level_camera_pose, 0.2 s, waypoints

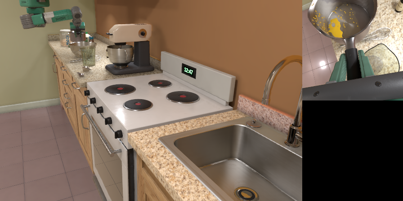R -594 287 2188, -17 82 55, 96 0 29, 25. Base. Camera 1441, 0 36 93, 100 -1 0
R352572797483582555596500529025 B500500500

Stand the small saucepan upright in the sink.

R352571797484581556596499529000 B589458500
